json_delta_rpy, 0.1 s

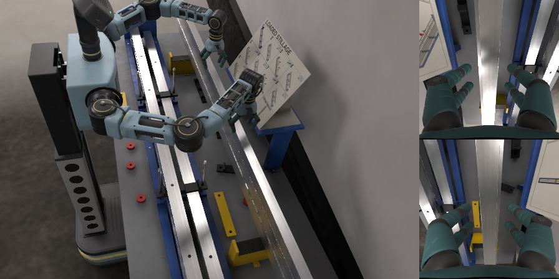R 571 -206 329, 0 0 -100, 100 1 0, 58, tips 19 -37 131, 19 37 131, -19 37 131, -19 -37 131. L 566 213 328, 0 0 -100, -100 -1 0, 59, tips 19 38 132, 19 -37 131, -19 -37 131, -19 37 131. Base. Camera 136 -1065 1265, 23 64 -74, 96 -25 8

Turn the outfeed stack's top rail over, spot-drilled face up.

{"right": {"position": {"x": -0.2, "y": 0.3, "z": -8.1}}, "left": {"position": {"x": 0.1, "y": 0.1, "z": -8.7}}}
